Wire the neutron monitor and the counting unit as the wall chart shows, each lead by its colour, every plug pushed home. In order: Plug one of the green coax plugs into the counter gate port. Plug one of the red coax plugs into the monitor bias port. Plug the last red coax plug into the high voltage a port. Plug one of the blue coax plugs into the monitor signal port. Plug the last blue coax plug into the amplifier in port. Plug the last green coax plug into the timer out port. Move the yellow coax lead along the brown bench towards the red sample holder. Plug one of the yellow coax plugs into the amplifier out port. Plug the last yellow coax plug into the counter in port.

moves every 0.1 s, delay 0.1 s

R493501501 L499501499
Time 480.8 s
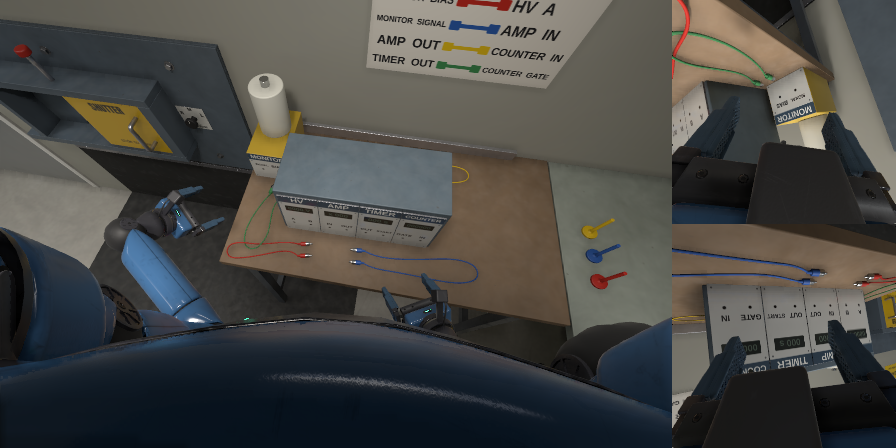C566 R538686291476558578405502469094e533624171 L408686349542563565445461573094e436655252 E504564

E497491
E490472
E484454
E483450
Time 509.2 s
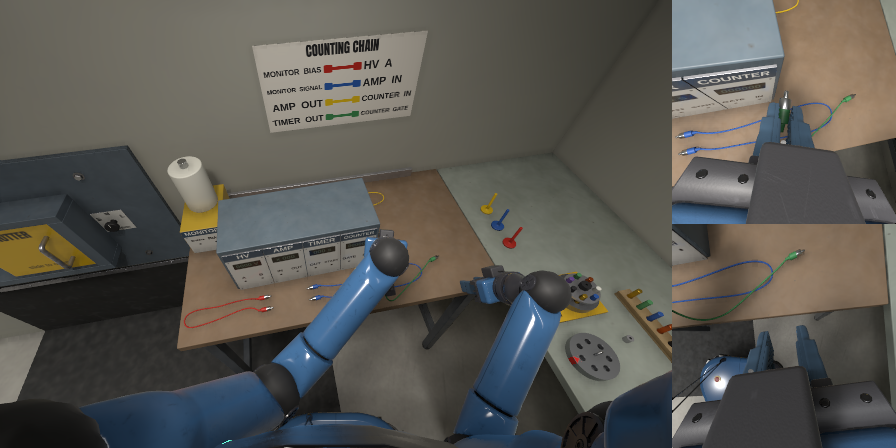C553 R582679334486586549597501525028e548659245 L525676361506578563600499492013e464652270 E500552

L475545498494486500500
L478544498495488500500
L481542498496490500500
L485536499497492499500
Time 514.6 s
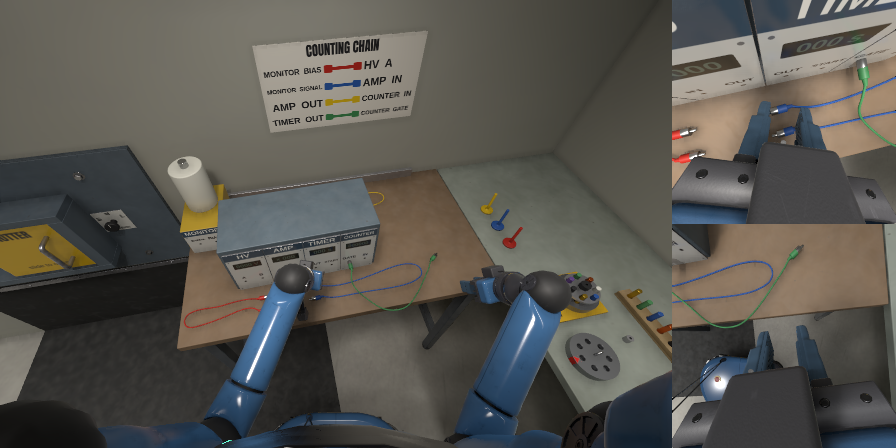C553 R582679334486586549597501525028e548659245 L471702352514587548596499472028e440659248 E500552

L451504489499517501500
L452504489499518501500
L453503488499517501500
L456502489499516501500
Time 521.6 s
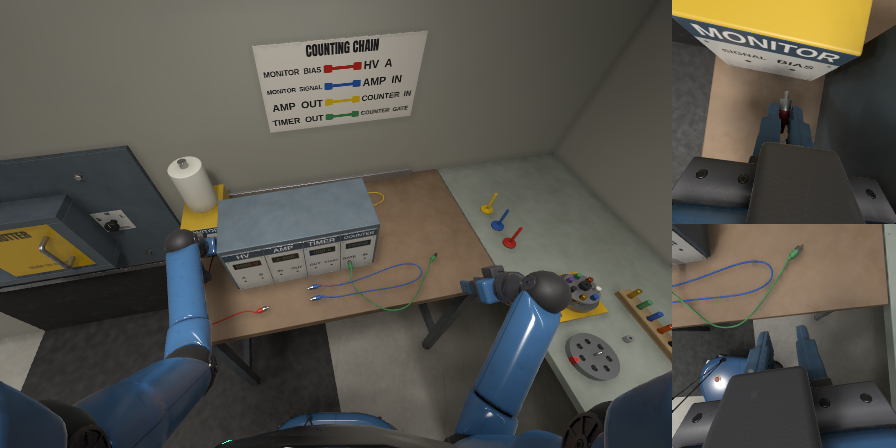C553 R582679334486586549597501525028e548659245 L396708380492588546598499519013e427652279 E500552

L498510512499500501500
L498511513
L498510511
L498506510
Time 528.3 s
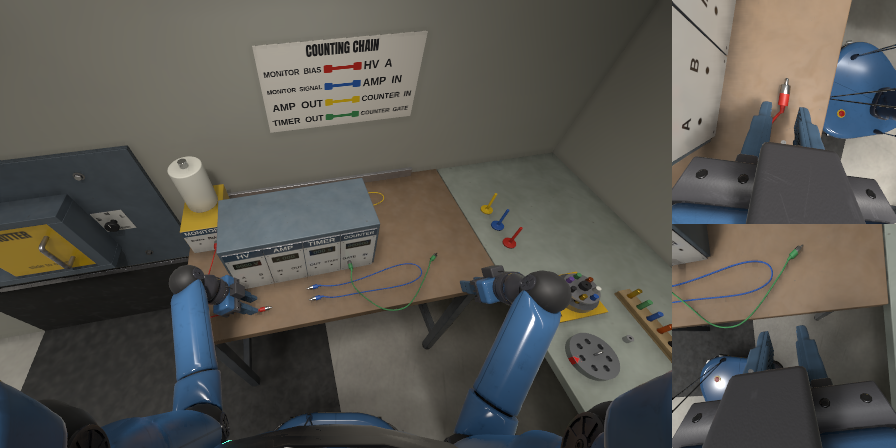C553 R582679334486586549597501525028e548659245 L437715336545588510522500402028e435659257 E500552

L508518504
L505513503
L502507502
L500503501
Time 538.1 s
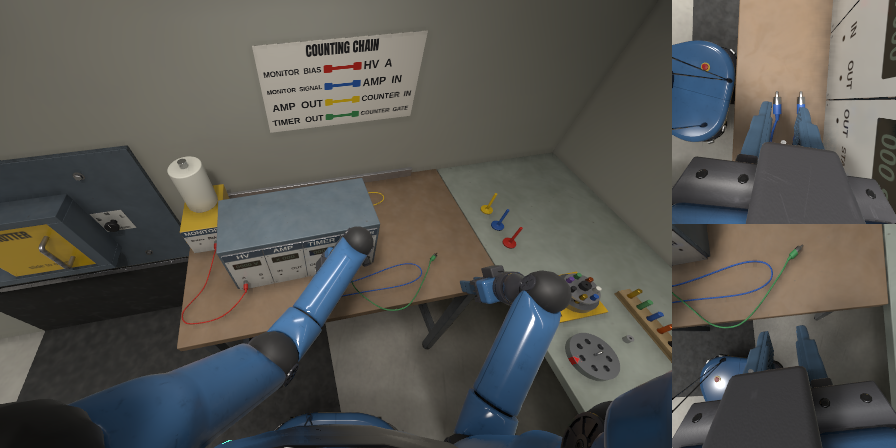C553 R582679334486586549597501525028e548659245 L485704347454588492484500599028e466645285 E500552

L508516501500493499500
L503519501
L500514501
hold
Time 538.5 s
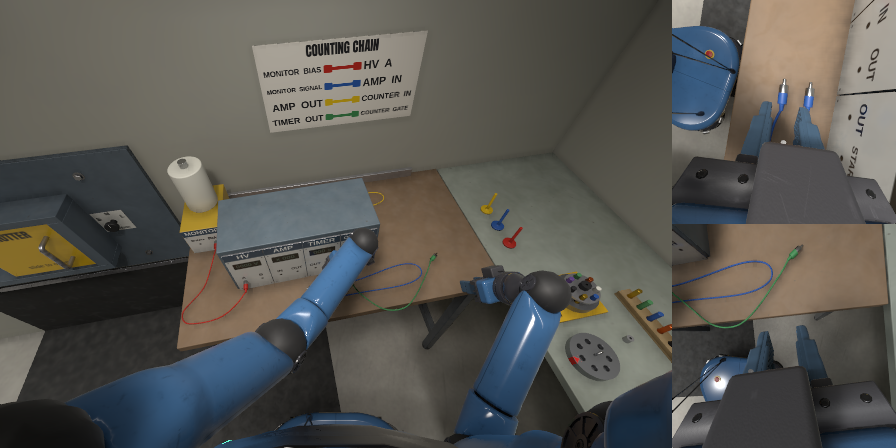C553 R582679334486586549597501525028e548659245 L486710347454588490479500598028e468643288 E500552

hold
hold
L494511500500498500500
L489521499500497500500
L488524499499497500500
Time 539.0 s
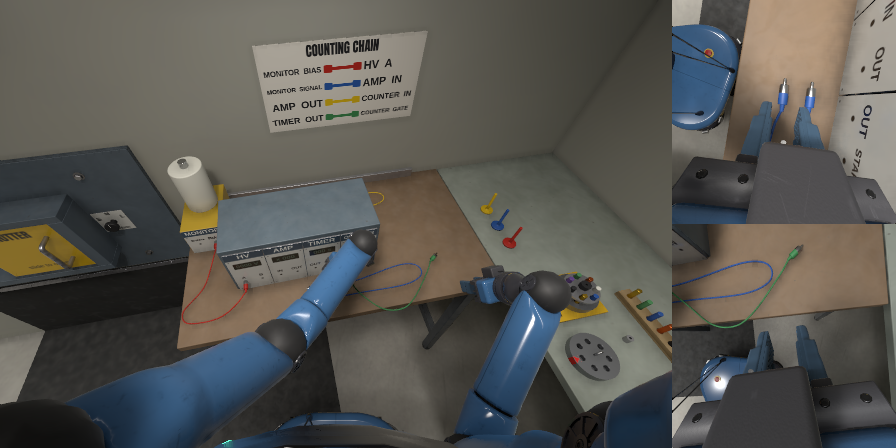C553 R582679334486586549597501525028e548659245 L484714346454588489477500597028e467643289 E500552

L489522499500497500500
L491517499500497500500
L494513499
L497507500
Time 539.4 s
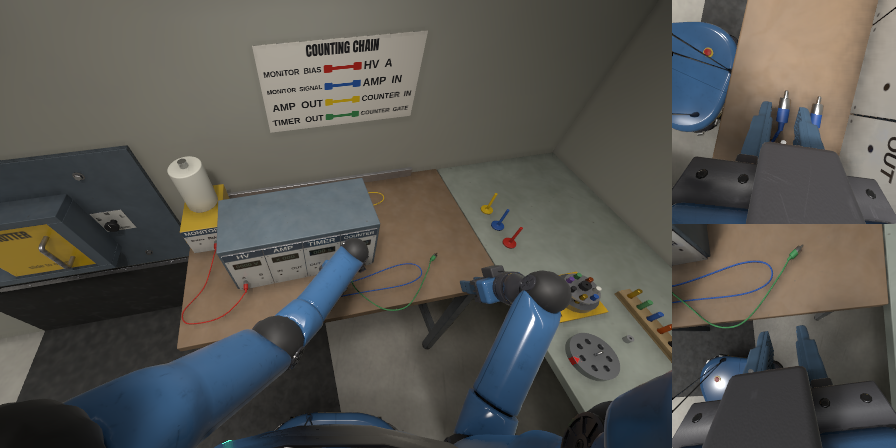C553 R582679334486586549597501525028e548659245 L481721345455588487473500596028e467642290 E500552

hold
hold
L499501501500500500472
hold
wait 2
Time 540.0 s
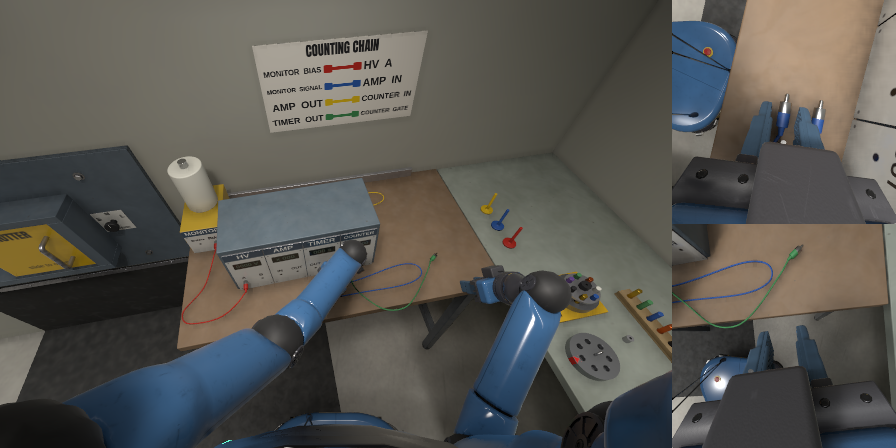C553 R582679334486586549597501525028e548659245 L481721345455588487473500596028e467642290 E500552

hold
hold
hold
hold
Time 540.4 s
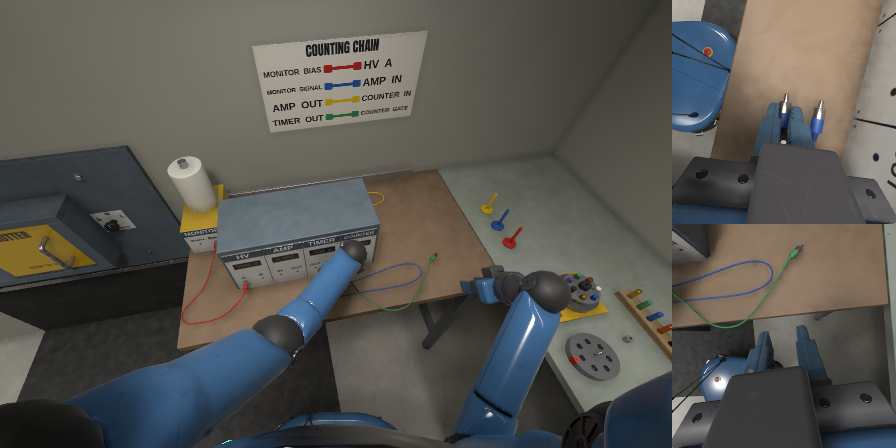C553 R582679334486586549597501525028e548659245 L481721345455588487473500596013e467642290 E500552

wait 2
L494495500500501499500
L488487497500503499500
L481482493500506500500
L473479491500509501500
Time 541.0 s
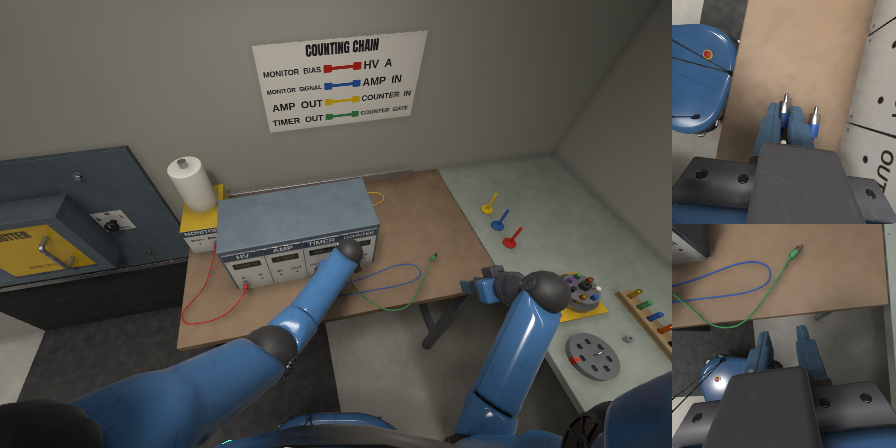C553 R582679334486586549597501525028e548659245 L476716344455589490478500598013e462648283 E500552

L464480488500511501500
L456483486500513501500
L451488486499514501500
L449492486499514501500
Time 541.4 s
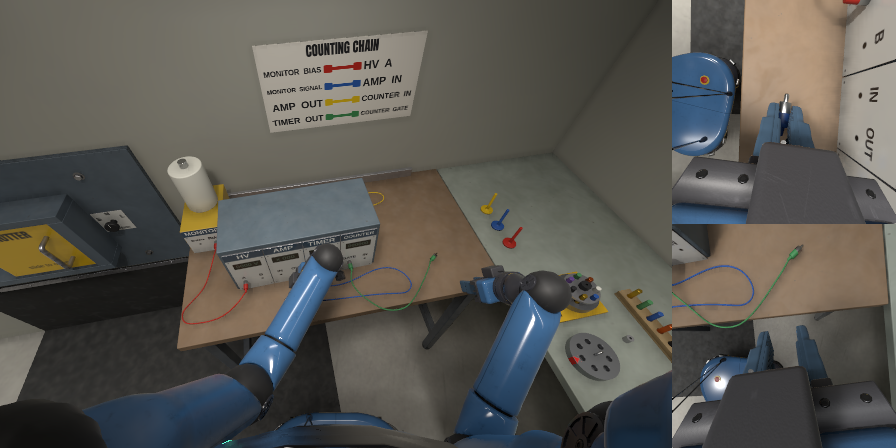C553 R582679334486586549597501525028e548659245 L459708338454589499497500600013e450656267 E500552

L449494486500515501500
L449495487500517501500
L449495489499517500500
L450495490500517500500
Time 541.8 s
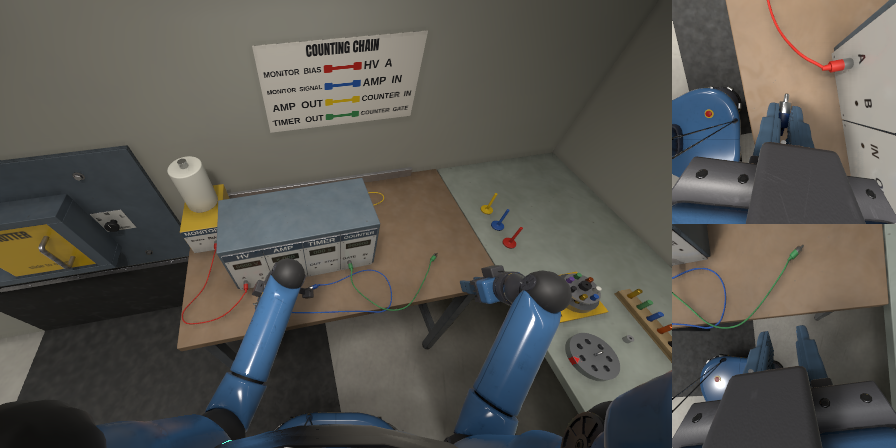C553 R582679334486586549597501525028e548659245 L437705332455589510522500598013e441659250 E500552

L453496493500518501500
L455497495500518501500
L456497497500518501500
L458498498500518501500
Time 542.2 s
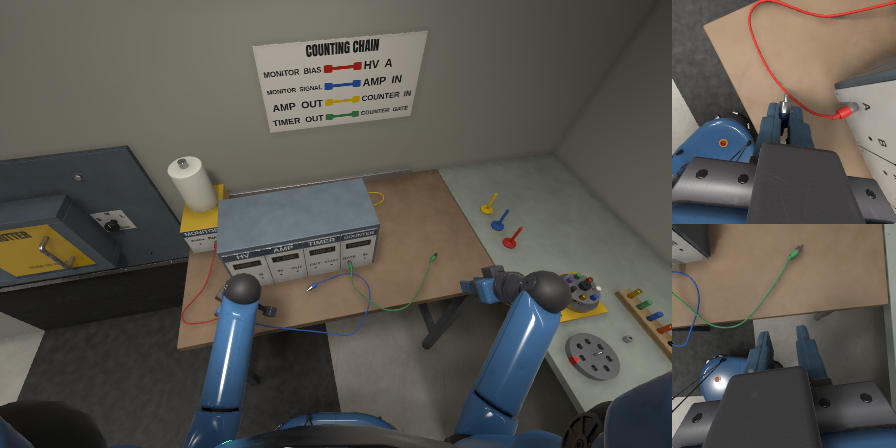C553 R582679334486586549597501525028e548659245 L415702329460589523551500586013e440659238 E500552

L460498500500518501500
L463499503500518500500
L466499508500518500500
L469500514500518500500
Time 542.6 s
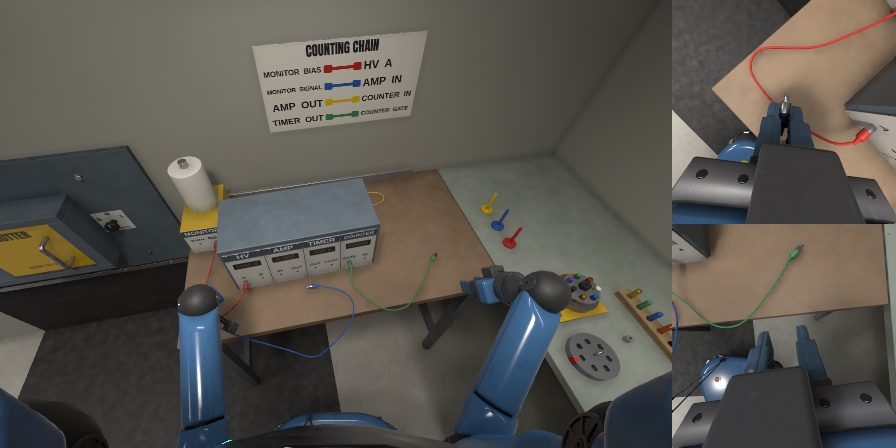C553 R582679334486586549597501525028e548659245 L401701330467589533570500571013e442659237 E500552

L474500520500518500500
L478501525500518500500
L481501529500518501500
L484502533500518501500
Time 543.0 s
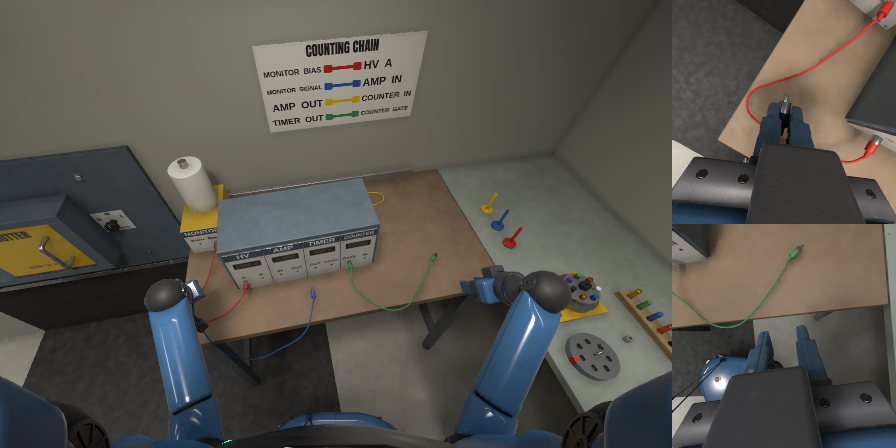C553 R582679334486586549597501525028e548659245 L390700342478588541589500546013e438659247 E500552

L486504538500518500500
L487506543500517500500
L489510547500513500500
L491513548500510500500
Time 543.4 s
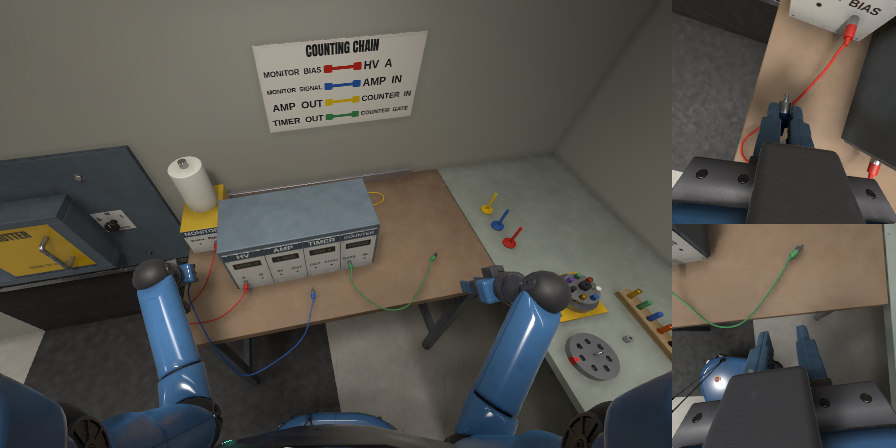C553 R582679334486586549597501525028e548659245 L386703361488588545597500525013e429657263 E500552

L493513544500507500500
L494512538500504500500
L495509530
L496506523
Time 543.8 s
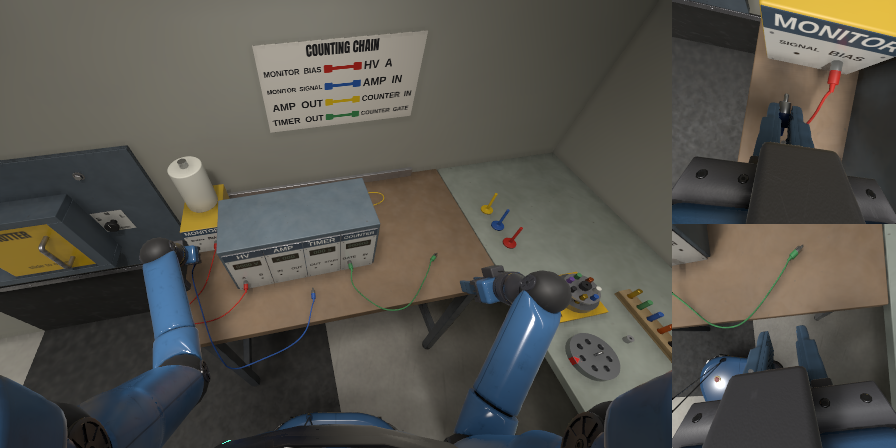C553 R582679334486586549597501525028e548659245 L384707376490588546598501519013e423651278 E500552

L498504513500500500500
hold
L499503501
hold
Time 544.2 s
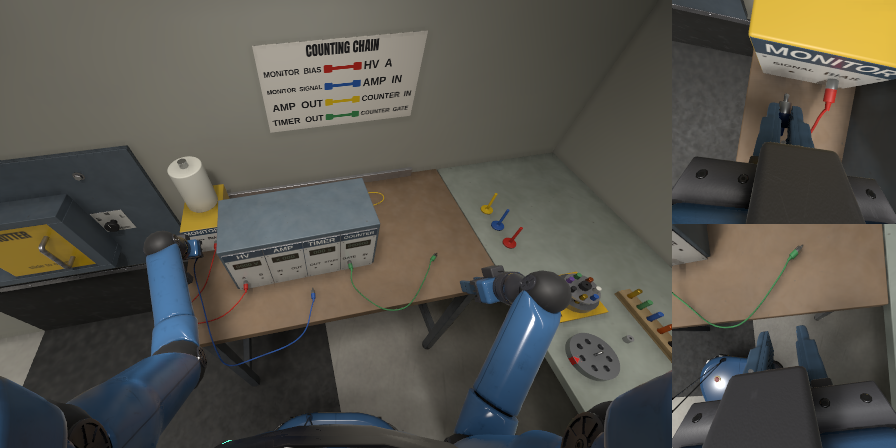C553 R582679334486586549597501525028e548659245 L383707378490588546598501519013e422650281 E500552

hold
hold
L498503502
hold
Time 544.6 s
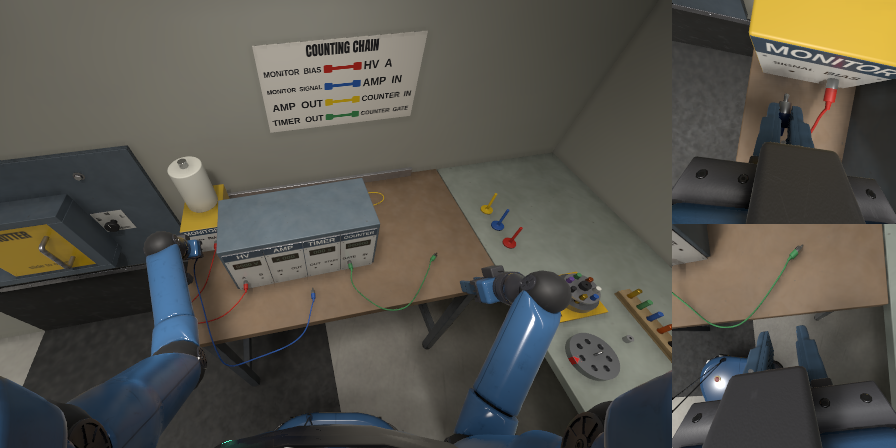C553 R582679334486586549597501525028e548659245 L383707378490588546598501519013e422650281 E500552

hold
hold
hold
hold
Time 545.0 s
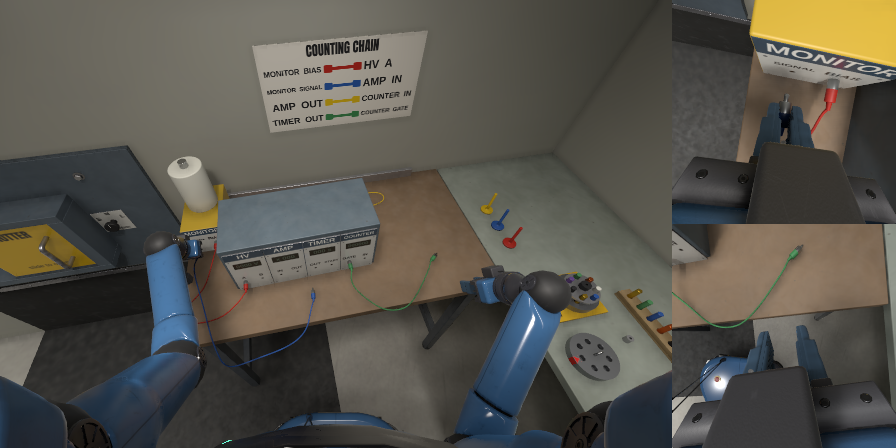C553 R582679334486586549597501525028e548659245 L383707378490588546598501519013e422650281 E500552

hold
L498507507500501499500
L497510512501501499500
L497510512
L498510511
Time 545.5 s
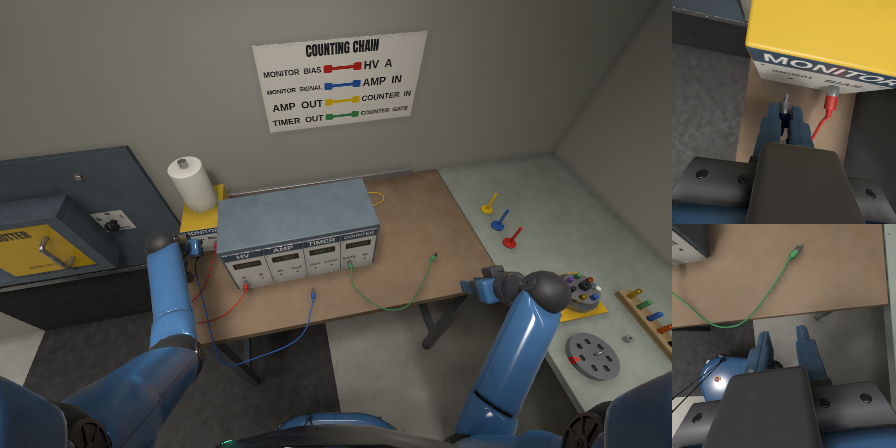C553 R582679334486586549597501525028e548659245 L383710381492588547598500519013e420648284 E500552

L498506510
L498504508
L497502507
L498502506
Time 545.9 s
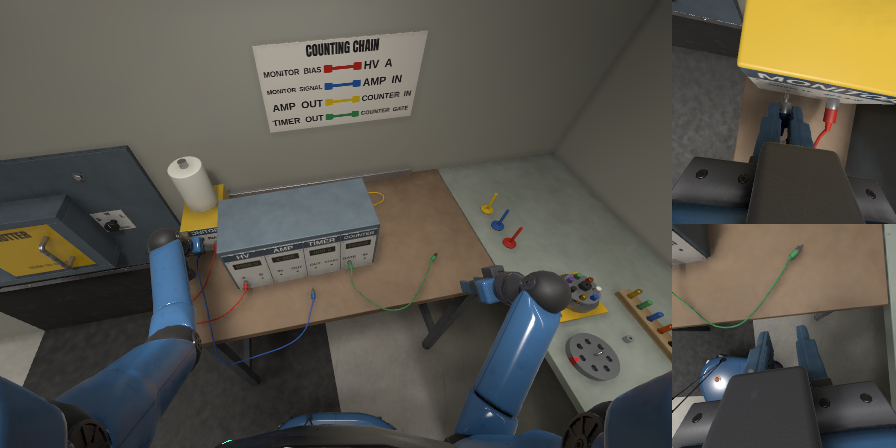C553 R582679334486586549597501525028e548659245 L382711384491588547598500519013e419646287 E500552

L498503507
L497503508
L497503508
L496503509
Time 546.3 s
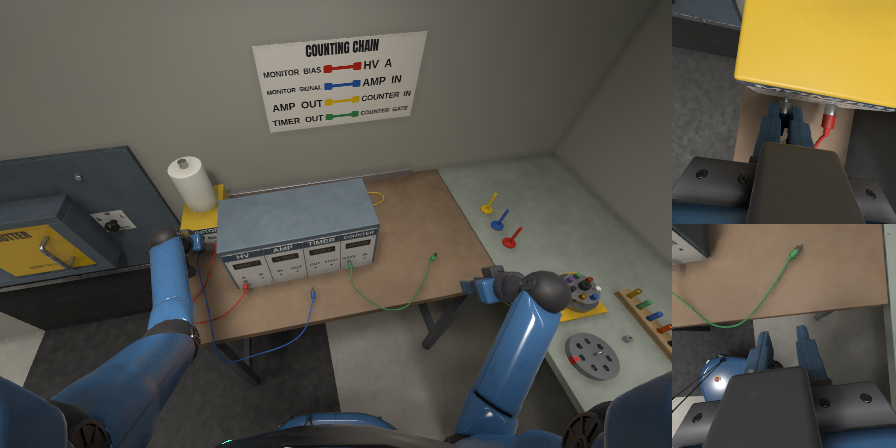C553 R582679335486586549597501525028e548660245 L382711386492588546598499518013e418645290 E500552

L496503510
L496503511
L495502512
L495502512
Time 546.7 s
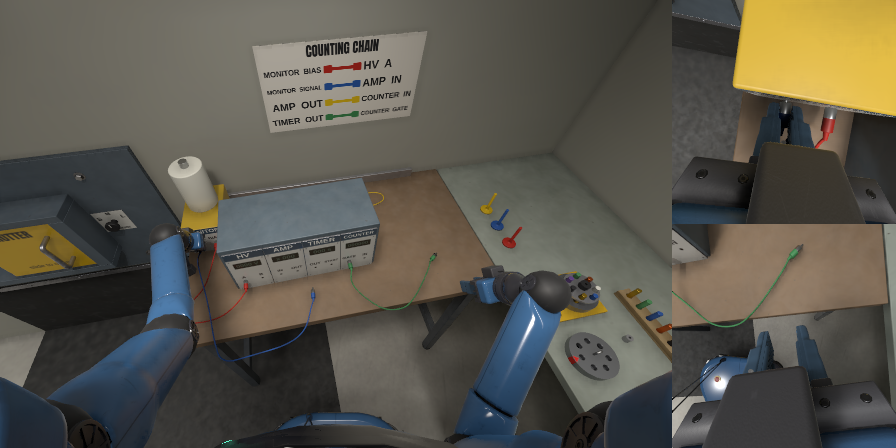C553 R582678335486586549597501525028e548660246 L382711388492589546598499518013e417643292 E500552

hold
L496502510
hold
hold
R486505504 L497502505501500500500
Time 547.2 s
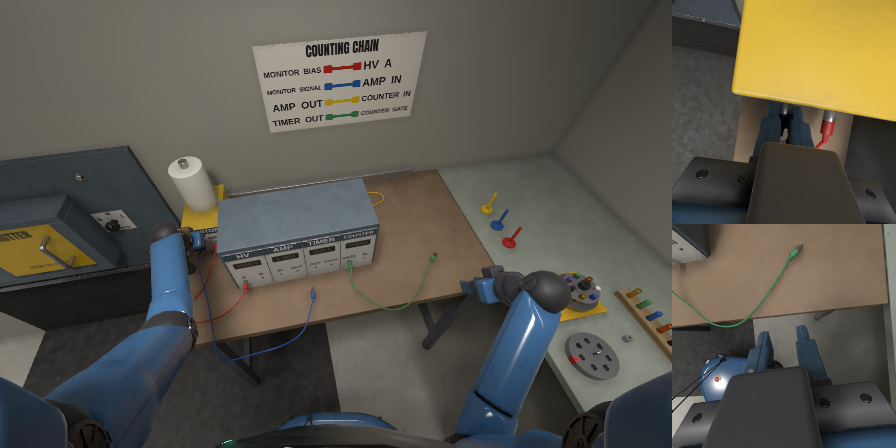C553 R582678335486586550597501525028e548660246 L382711388492589545598499518013e417643293 E500552

R473508505 L498502501
R463510505499501500500 L498503500500500499500
R457511504499502500500 L499503501500500499515
R451513503499502500500 L499503501500500500513
